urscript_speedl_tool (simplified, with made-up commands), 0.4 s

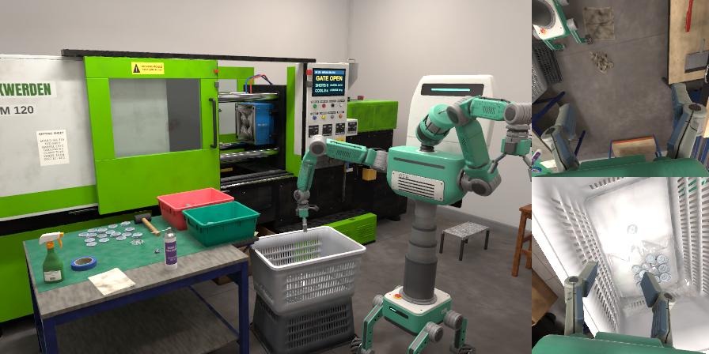R 244 888 2347, 12 99 -2, -9 -1 -100, 62. L 842 323 1347, 0 100 0, 58 0 -82, 116. Base. Camera 1548, 0 23 97, 100 0 0

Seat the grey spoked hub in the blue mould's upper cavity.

right: speedl(in_tool([-0.031, -0.046, -0.226, -0.01, -0.07, -0.15]), a=5)
right: rq_move(127)
left: speedl(in_tool([0.000, 0.000, 0.000, 0.00, 0.00, 0.00]), a=5)
left: rq_move(0)
set_base([0.000, 0.000, 0.000])
